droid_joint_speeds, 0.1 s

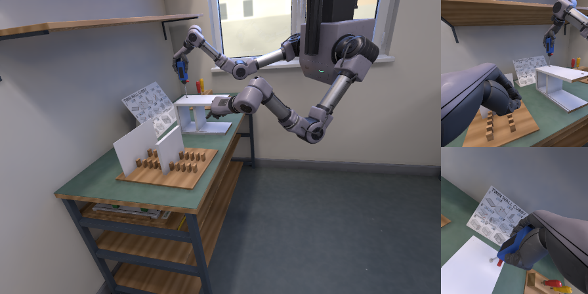R joints 68 13 68 -6 -100 15, 679 -430 1165, 2 -1 -100, 87 -49 2, 36, tips 15 22 124, 23 73 125, 5 72 125, -13 72 122, -32 67 109. L joints 34 6 106 62 -88 -1, 584 98 1058, -2 -66 -75, -76 50 -42, 0, tips 14 -39 123, 20 -48 125, 5 -50 124, -11 -51 122, -37 -88 109. Torso joints 417. Base. Camera 789 1060 1417, -17 -87 -47, -96 24 -11

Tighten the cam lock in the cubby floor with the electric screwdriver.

[0.00, 0.00, 0.00, 0.00, 0.00, 0.00, 0.78, 0.000, 0.000, 0.000, 0.000, 0.000, 0.000, 0.000, 0.000, 0.000, 0.000, 0.000, 0.000, 0.000, 0.000, 0.000, 0.00, 0.00, 0.00, 0.00, 0.00, 0.00, 1.00, 0.000, 0.000, 0.000, 0.000, 0.000, 0.000, 0.000, 0.000, 0.000, 0.000, 0.000, 0.000, 0.000, 0.000, 0.000, 0.000, 0.000, 0.000, 0.00]
